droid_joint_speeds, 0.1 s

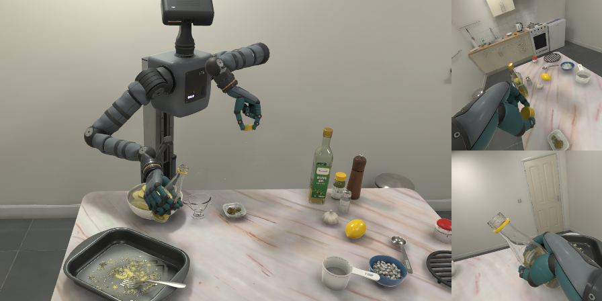R joints -33 39 24 123 -10 -40 114, 421 -423 145, 83 12 -55, 30 -92 26, 13, tips 16 30 123, 21 62 125, 5 55 121, -12 65 120, -27 76 108. L joints 114 -9 -90 85 73 -106 141, 445 -111 313, 28 -21 -94, -69 -72 -4, 13, tips 14 -26 124, 15 -63 124, 7 -45 63, -10 -43 56, -22 -42 51. Torso joints 840. Camera 1194 -1231 889, -54 72 -45, 78 62 6

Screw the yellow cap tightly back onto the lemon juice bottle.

[0.43, -0.25, -0.53, 0.05, -0.20, 0.22, -0.19, 1.00, 0.000, 0.000, 0.000, 0.000, 0.000, 0.000, 0.000, 0.000, 0.000, 0.000, 0.000, 0.000, 0.000, 0.000, 0.000, 0.01, -0.01, 0.01, -0.02, 0.01, -0.01, -0.01, 1.00, 0.000, 0.000, 0.000, 0.000, 0.000, 0.000, 0.000, 0.000, 0.000, 0.000, 0.000, 0.000, 0.000, 0.000, 0.000, -0.006]
